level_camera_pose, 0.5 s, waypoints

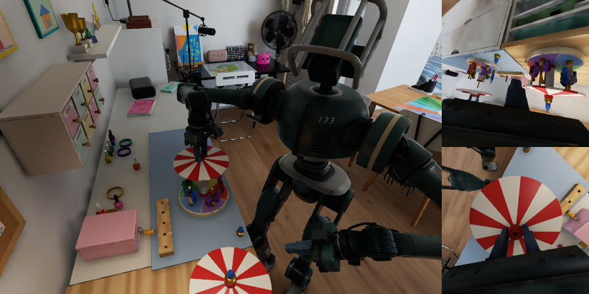R -74 524 686, 0 100 0, -48 0 -88, 29. L 185 606 378, -77 57 30, -37 -1 -93, 0. Base. Camera 744, 0 58 82, 100 1 0
R482631421500600500452500412029 L546651345423557530463499407000 B500500500

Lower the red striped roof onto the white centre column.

R482634421500600500451500413000
